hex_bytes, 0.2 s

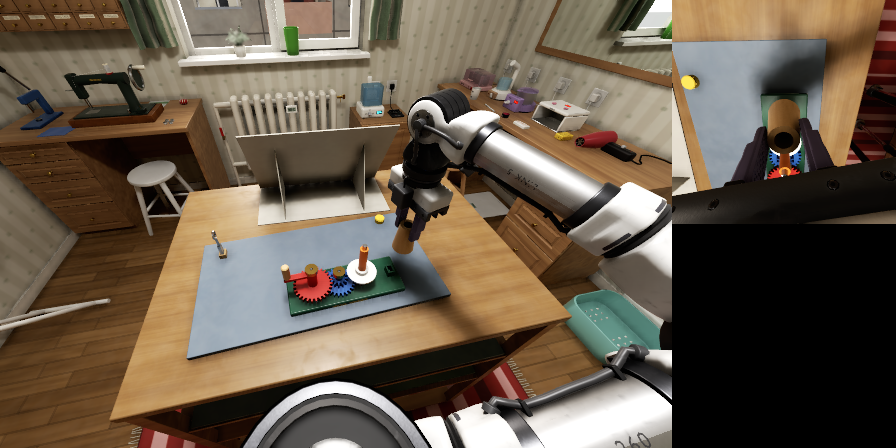R 145 365 364, 1 100 1, 44 0 -90, 35. Base. Head 0 44. Camera 542, 0 70 72, 100 0 0

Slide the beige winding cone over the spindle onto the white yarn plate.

60678F6757F97E77B4C5A800800800800800
